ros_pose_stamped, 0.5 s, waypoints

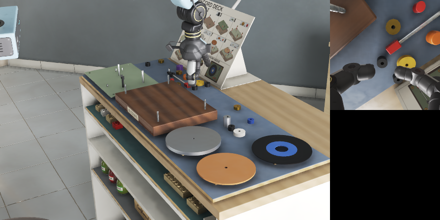R 788 122 47, 5 8 -100, 45 89 9, 32, tips 0 -29 158, 30 124 157, 0 26 160, -30 124 157. Base. Camera 291 -1661 795, 19 89 -42, 97 -22 -4
pose: {position: {x: 0.7882, y: 0.1222, z: 0.0474}, orientation: {x: 0.232, y: 0.972, z: 0.044, w: 0.015}}
gripper: {position: 0.0319}
thumb: {thumb_x: 0.0000, thumb_y: -0.0287, thumb_z: 0.1576}
index: {index_x: 0.0303, index_y: 0.1244, index_z: 0.1572}
middle: {middle_x: 0.0000, middle_y: 0.0264, middle_z: 0.1599}
ring: {ring_x: -0.0303, ring_y: 0.1244, ring_z: 0.1572}
base: {forward: 0.0000, left: 0.0000, turn_left: 0.000}

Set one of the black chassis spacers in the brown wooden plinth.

pose: {position: {x: 0.7867, y: 0.1216, z: 0.0233}, orientation: {x: 0.232, y: 0.972, z: 0.044, w: 0.015}}
gripper: {position: 0.0320}
thumb: {thumb_x: 0.0000, thumb_y: -0.0286, thumb_z: 0.1576}
index: {index_x: 0.0303, index_y: 0.1250, index_z: 0.1573}
middle: {middle_x: 0.0000, middle_y: 0.0261, middle_z: 0.1600}
ring: {ring_x: -0.0303, ring_y: 0.1250, ring_z: 0.1573}
base: {forward: 0.0000, left: 0.0000, turn_left: -0.001}
